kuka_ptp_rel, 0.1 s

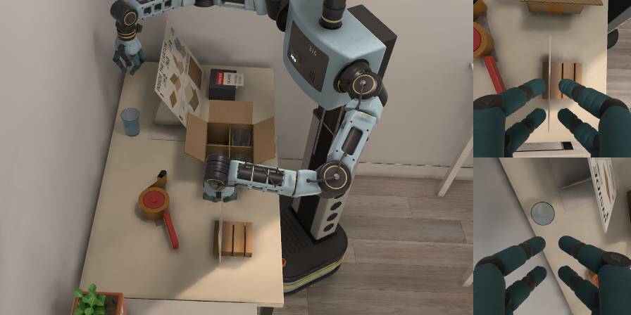R joints 74 56 -68 71 79 -95 -117, 548 -406 342, 0 0 -100, -64 77 0, 12, tips 18 -14 131, 19 14 131, -19 14 131, -19 -14 131. L joints 57 37 -56 80 83 -99 7, 496 178 286, -22 -27 -94, -87 49 6, 12, tips 18 14 131, 19 -14 131, -19 -14 131, -19 14 131. Torso joints 852. Base. Camera 979 1014 1609, -34 -54 -77, -88 48 6

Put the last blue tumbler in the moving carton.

R: PTP_REL {A1 0.09, A2 -0.03, A3 -0.12, A4 -0.03, A5 0.05, A6 0.03, A7 0.02}
R: GRIP(11.9)
L: PTP_REL {A1 0.00, A2 0.08, A3 0.02, A4 0.11, A5 0.05, A6 -0.03, A7 0.04}
SET_torso({t1 -10.1})
